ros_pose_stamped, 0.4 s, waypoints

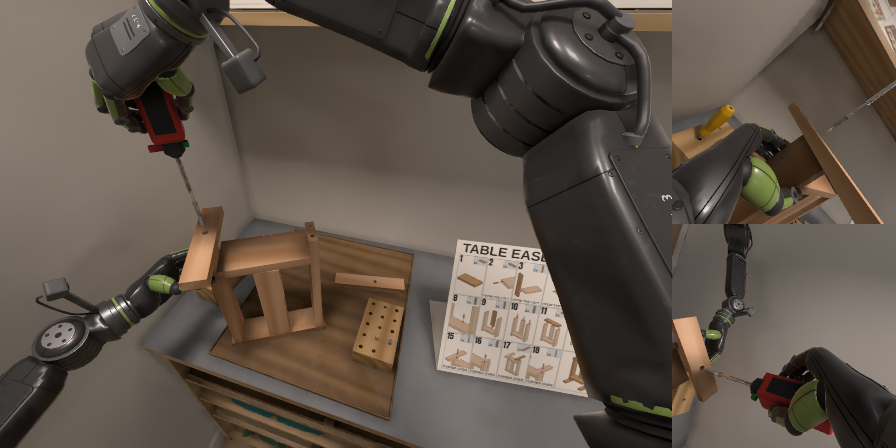R 526 129 529, 68 14 -72, -29 95 -8, 36, tips 16 21 124, 21 73 126, 4 71 125, -12 70 121, -28 68 109. L 515 139 253, 0 -100 0, -100 0 -1, 53, tips 15 -14 124, 21 -82 125, 4 -82 126, -12 -82 122, -27 -77 109. Base. Head -13 38. Camera 108 -17 639, 77 -18 -61, -22 -98 0
right_pose: {position: {x: 0.5264, y: 0.1292, z: 0.5294}, orientation: {x: -0.153, y: 0.915, z: 0.016, w: 0.373}}
right_gripper: {position: 0.0356}
right_thumb: {thumb_x: 0.0155, thumb_y: 0.0213, thumb_z: 0.1243}
right_index: {index_x: 0.0212, index_y: 0.0727, index_z: 0.1256}
right_middle: {middle_x: 0.0040, middle_y: 0.0712, middle_z: 0.1252}
right_ring: {ring_x: -0.0124, ring_y: 0.0698, ring_z: 0.1213}
right_little: {little_x: -0.0277, little_y: 0.0680, little_z: 0.1093}
left_pose: {position: {x: 0.5148, y: 0.1389, z: 0.2527}, orientation: {x: 0.499, y: -0.501, z: 0.503, w: 0.498}}
left_gripper: {position: 0.0532}
left_thumb: {thumb_x: 0.0153, thumb_y: -0.0139, thumb_z: 0.1242}
left_index: {index_x: 0.0209, index_y: -0.0818, index_z: 0.1253}
left_middle: {middle_x: 0.0036, middle_y: -0.0823, middle_z: 0.1255}
left_ring: {ring_x: -0.0122, ring_y: -0.0824, ring_z: 0.1218}
left_little: {little_x: -0.0274, little_y: -0.0772, little_z: 0.1091}
base: {forward: 0.0000, left: 0.0000, turn_left: 0.000}
head: {pan: -0.222, tilt: 0.659}

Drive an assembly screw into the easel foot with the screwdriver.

right_pose: {position: {x: 0.5255, y: 0.1298, z: 0.5202}, orientation: {x: -0.153, y: 0.915, z: 0.016, w: 0.374}}
right_gripper: {position: 0.0207}
right_thumb: {thumb_x: 0.0159, thumb_y: 0.0624, thumb_z: 0.1082}
right_index: {index_x: 0.0213, index_y: 0.0505, index_z: 0.1196}
right_middle: {middle_x: 0.0048, middle_y: 0.0602, middle_z: 0.1220}
right_ring: {ring_x: -0.0119, ring_y: 0.0643, ring_z: 0.1200}
right_little: {little_x: -0.0273, little_y: 0.0669, little_z: 0.1089}
left_pose: {position: {x: 0.5150, y: 0.1398, z: 0.2523}, orientation: {x: 0.501, y: -0.498, z: 0.501, w: 0.500}}
left_gripper: {position: 0.0383}
left_thumb: {thumb_x: 0.0200, thumb_y: -0.0659, thumb_z: 0.1031}
left_index: {index_x: 0.0200, index_y: -0.0516, index_z: 0.1183}
left_middle: {middle_x: 0.0046, middle_y: -0.0642, middle_z: 0.1212}
left_ring: {ring_x: -0.0121, ring_y: -0.0744, ring_z: 0.1208}
left_little: {little_x: -0.0275, little_y: -0.0770, little_z: 0.1091}
base: {forward: 0.0000, left: 0.0002, turn_left: 0.000}
